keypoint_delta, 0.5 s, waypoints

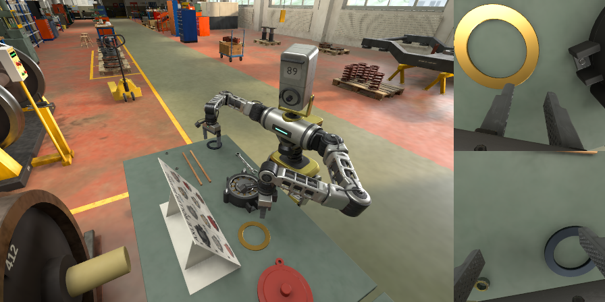R -88 678 1068, 0 100 -1, -70 0 72, 110. L 146 685 551, 0 100 0, 17 0 99, 35. Base. Camera 774, 0 58 82, 100 0 0

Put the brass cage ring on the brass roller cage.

R501523585520500517483500489 L466513506505501496495500498
